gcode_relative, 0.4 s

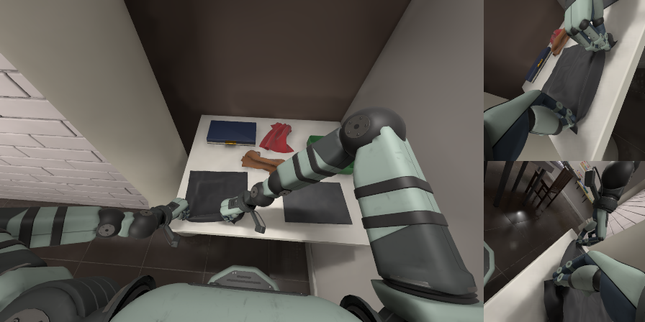R 340 64 18, 0 0 -100, -2 100 0, 0, tips 16 39 105, 22 46 107, 5 38 104, -9 36 47. L 334 228 16, 0 -1 -100, -95 32 -1, 0, tips 12 -37 104, 20 -40 105, 5 -40 105, -8 -36 47. Base. Head 5 54. Camera 126 8 670, 58 5 -81, 8 -100 0

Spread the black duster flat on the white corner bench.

T1 G91 G1 X0.3 Y-0.3 Z-2.1
T2 G91 G1 X0.3 Y0.7 Z0.8
